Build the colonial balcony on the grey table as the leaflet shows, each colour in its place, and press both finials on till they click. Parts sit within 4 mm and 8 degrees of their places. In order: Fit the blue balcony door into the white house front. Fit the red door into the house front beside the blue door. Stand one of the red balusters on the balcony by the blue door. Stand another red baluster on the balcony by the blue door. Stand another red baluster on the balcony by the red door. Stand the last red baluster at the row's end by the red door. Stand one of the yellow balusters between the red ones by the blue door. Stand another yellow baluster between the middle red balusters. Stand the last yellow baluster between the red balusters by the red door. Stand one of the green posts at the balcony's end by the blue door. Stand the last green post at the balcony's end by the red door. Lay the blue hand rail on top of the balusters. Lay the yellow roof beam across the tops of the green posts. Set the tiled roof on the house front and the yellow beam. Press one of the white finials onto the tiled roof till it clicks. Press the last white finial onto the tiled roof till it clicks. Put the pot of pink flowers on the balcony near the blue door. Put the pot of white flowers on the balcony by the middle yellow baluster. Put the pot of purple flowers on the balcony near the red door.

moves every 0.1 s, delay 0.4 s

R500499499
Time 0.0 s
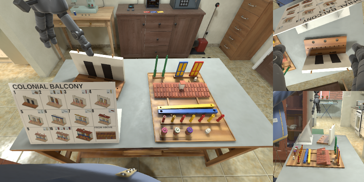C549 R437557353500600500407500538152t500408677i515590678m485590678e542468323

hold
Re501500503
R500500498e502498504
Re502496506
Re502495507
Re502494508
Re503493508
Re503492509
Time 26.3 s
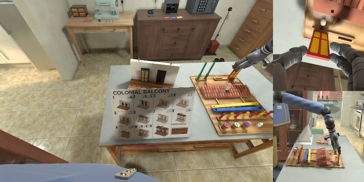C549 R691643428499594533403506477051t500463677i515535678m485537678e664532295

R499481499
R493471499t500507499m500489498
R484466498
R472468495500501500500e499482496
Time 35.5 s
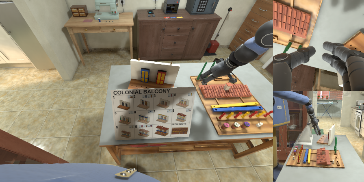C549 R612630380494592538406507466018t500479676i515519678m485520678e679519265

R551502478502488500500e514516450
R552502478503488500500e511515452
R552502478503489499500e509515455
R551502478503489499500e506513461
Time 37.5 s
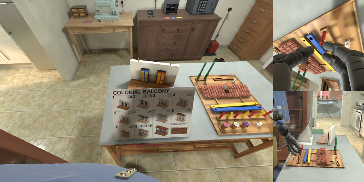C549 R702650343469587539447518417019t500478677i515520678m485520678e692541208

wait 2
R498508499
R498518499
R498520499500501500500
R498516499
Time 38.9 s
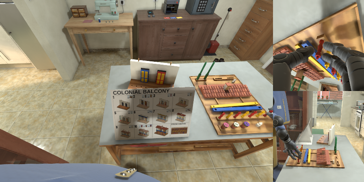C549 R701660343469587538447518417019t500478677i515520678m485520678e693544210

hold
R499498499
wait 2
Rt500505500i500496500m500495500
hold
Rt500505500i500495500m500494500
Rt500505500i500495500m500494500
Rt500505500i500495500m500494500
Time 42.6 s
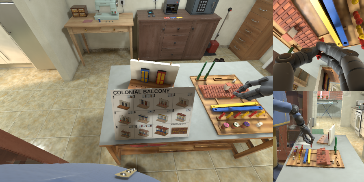C549 R646640367470587538447518417000t500489675i515503675m485514679e691535231

R443497514t500509496m500484493e491499536
R444497513e490499536
R444497513e487498539
R444496514e486497539
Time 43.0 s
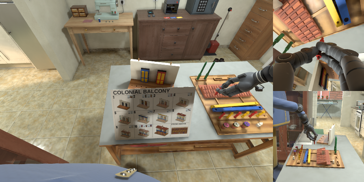C549 R622639373470587538447518417000t500489675i515503675m485514679e688533245

R442497514e484498541
R443497514e482498542
R444497514e480498542
R443496514e477499543
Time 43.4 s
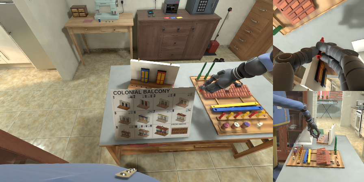C549 R599638379470587538447518417000t500489675i515503675m485514679e683531262

R444497513e475498542
R443496513e473500543
R444496514e471500542
R443497514e468499542
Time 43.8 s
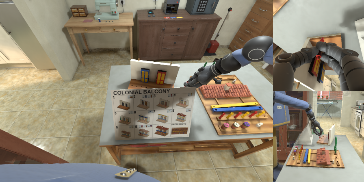C549 R575637385469587538447518417000t500489675i515503675m485514679e673529281

R443498514e466500541
R443497514e464501540
R443498513e463502538
R443500514e461502537
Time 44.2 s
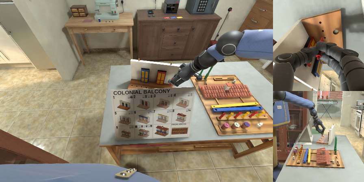C549 R552637391469587538447518417000t500489675i515503675m485514679e660527300

R443502514e459504536
R448505513e461507532
R454510512e464511528
R462515511e470515523
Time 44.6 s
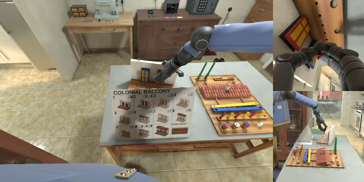C549 R528636397469587538447518417000t500489675i515503675m485514679e643527317

R470521508e477519518
R481522505e485518512
R491518503
R497511500
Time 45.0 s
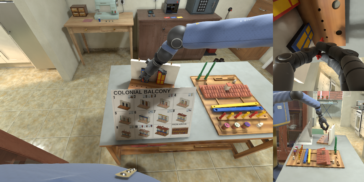C549 R508640402470587538447518417000t500489675i515503675m485514679e627530329

R499504499t500508497m500483492
hold
hold
hold
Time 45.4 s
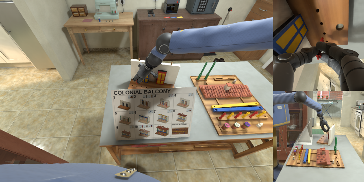C549 R502648405470587538447518417000t500489675i515503675m485514679e622535333

hold
R499500499
hold
hold
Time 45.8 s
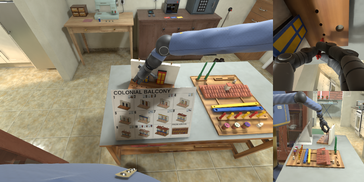C549 R501649405469587539447518417000t500488676i515503675m485513678e622536333

hold
R498501500
R498503500
R499505499500500499500
R499505499
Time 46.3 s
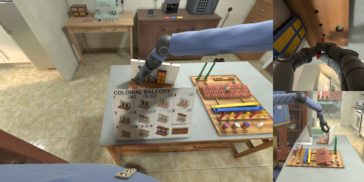C549 R502649405469587539447518417000t500488676i515503674m485513678e622536333

R499505499500500499500
R499505499
R499504500
R498504500
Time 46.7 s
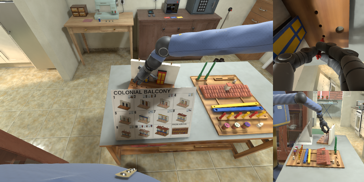C549 R501651404470587539447519417000t500488676i515503674m485513678e622537333

R498505499
R499505499
R499504500
R499504500
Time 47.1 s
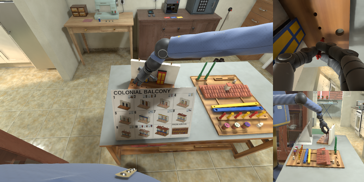C549 R501654405470587539447519417000t500488676i515503674m485513678e621539334

R499504499
hold
hold
Rt500506498m500489496
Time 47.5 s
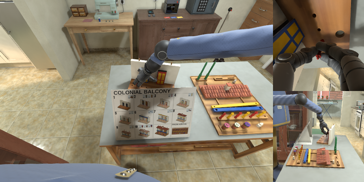C549 R501656405470587539447519417000t500488676i515503674m485513678e621541334

Rt500501499i500499500m500497499
Rt500499500i500501500m500501500
Rt500498500i500503500m500502500
Rt500497500i500505500m500503500
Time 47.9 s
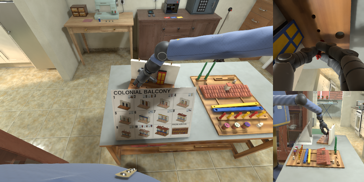C549 R501657405470587539447519417000t500488676i515503674m485513678e621541334

Rt500495500i500509501m500505499
Rt500493500i500511502m500505499
Ri500511503m500503500
Rt500497500m500501500
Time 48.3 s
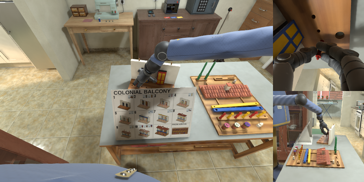C549 R501657404470587539447519417003t500485676i515505674m485516679e621541334

Ri500505501
R499495500i500503501
R499485500
R501474499e502482497
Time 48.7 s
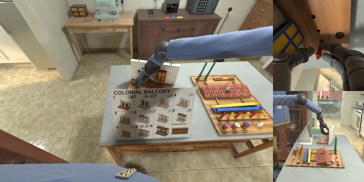C549 R501657404470587539447519417018t500478676i515517677m485520678e621541334

R507466496
R517465492
R532469487
R544474485499499500500e540483470
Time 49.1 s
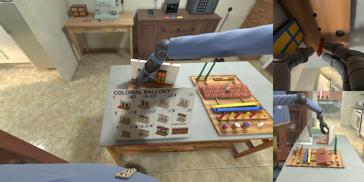C549 R502651404470587539447519417019t500478676i515520678m485520678e622537333

R550481483499498500500e544486465
R550487481e543493464
R551492481500498500500e545497460
R553494481500498500500
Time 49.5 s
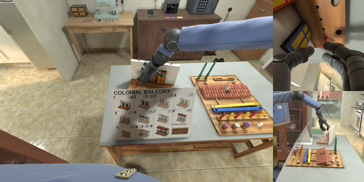C549 R515639400470587539447519417019t500478676i515520678m485520678e634528324

R554497480499498500500
R552498480499498500500
R552499481499498500500e537502454
R552500481500498500500e534502453
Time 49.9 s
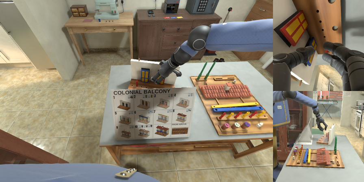C549 R537635392469587538450519416019t500478676i515520678m485520678e653525307

R552499481500498499500e533505452
R553500480500498499500e530506451
R552500480499498500500e527506451
R552500480499498500500e525505450
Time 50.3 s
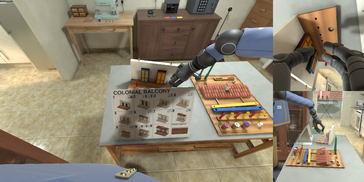C549 R559634384467587537452518414019t500478676i515520678m485520678e668526288

R553500480500498500500e521506452
R553500481500498500500e520507451
R553500481500498500500e516507454
R553500480499498500500
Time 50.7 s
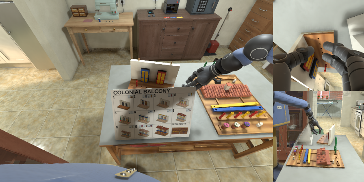C549 R582635376466587536454518413019t500478676i515520678m485520678e680528267

R553499480500498499500
R552499481500498499500
R552499481500498500500e507505462
R552500481499498500500e506502464
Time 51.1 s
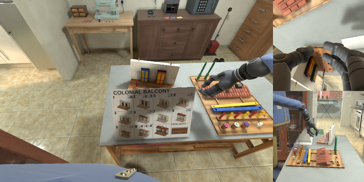C549 R605635368465587535457518411019t500478676i515520678m485520678e687531247

R551500480499498500500e505504466
R552501480500498499500e504508468
R553501480500498499500e503507471
R552503481499498500500e502504477
